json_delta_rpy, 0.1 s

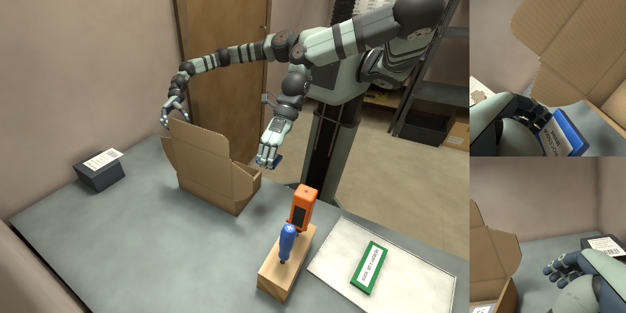R 589 -269 966, 6 86 -50, 100 -7 0, 60, tips 12 3 105, 18 75 106, 4 75 105, -11 76 102. L 528 128 991, 0 0 -100, -96 -27 0, 51, tips 12 -5 104, 18 -68 105, 3 -68 105, -11 -69 102. Base. Camera 927 461 1391, -51 -61 -61, -76 65 -2

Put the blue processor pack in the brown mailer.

{"left": {"position": {"x": 7.6, "y": -21.1, "z": -18.1}, "rotation": {"roll": 0.3, "pitch": 0.2, "yaw": 0.3}, "grip": 0.45}}
